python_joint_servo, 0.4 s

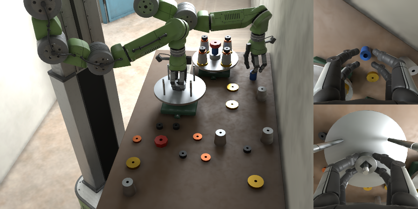R joints -59 -5 51 59 131 133 69, 309 177 108, 0 0 -100, -50 86 0, 28, tips 20 -21 146, 18 23 146, -18 24 146, -18 -24 146. L joints 40 15 36 42 142 114 -109, 471 521 60, 0 0 -100, 85 -52 0, 30, tips 19 23 147, 18 -23 146, -18 -23 146, -18 22 146. Torso joints 826. Base. Camera 1071 -732 960, -55 55 -63, 75 65 -8
right.servo_j([-1.023, -0.084, 0.891, 1.030, 2.283, 2.326, 1.209])
right.gripper.move(0.028)
right.move_thumb(0.020, -0.021, 0.146)
right.move_index(0.018, 0.023, 0.146)
right.move_middle(-0.018, 0.024, 0.146)
right.move_ring(-0.018, -0.024, 0.146)
left.servo_j([0.691, 0.264, 0.635, 0.724, 2.486, 1.987, -1.897])
left.gripper.move(0.030)
left.move_thumb(0.019, 0.023, 0.147)
left.move_index(0.018, -0.023, 0.146)
left.move_middle(-0.018, -0.023, 0.146)
left.move_ring(-0.018, 0.022, 0.146)
torso.move(0.826)
base.move(0.000, 0.000, 0.000)

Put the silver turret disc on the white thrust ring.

right.servo_j([-1.021, -0.067, 0.822, 1.033, 2.341, 2.238, 1.218])
right.gripper.move(0.013)
right.move_thumb(0.018, 0.007, 0.132)
right.move_index(0.021, -0.018, 0.123)
right.move_middle(-0.015, -0.018, 0.123)
right.move_ring(-0.016, 0.018, 0.123)
left.servo_j([0.691, 0.265, 0.634, 0.724, 2.487, 1.985, -1.897])
left.move_ring(-0.018, 0.023, 0.146)
